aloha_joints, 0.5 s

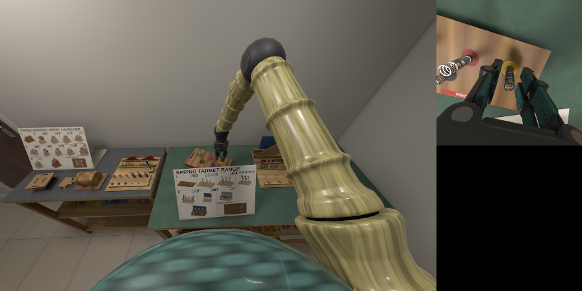R joints 114 -6 10 89 -15 -25 50, 783 -76 891, 0 0 -100, -46 -89 0, 34. Torso joints 814. Base. Camera 131 -7 1665, 70 -5 -71, -8 -100 0
[1.992, -0.108, 0.166, 1.556, -0.253, -0.444, 0.869, 0.30, 0.814, 0.000, 0.000, 0.000]

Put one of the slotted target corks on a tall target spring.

[2.039, -0.102, 0.174, 1.582, -0.246, -0.464, 0.864, 0.30, 0.814, 0.000, 0.000, 0.000]
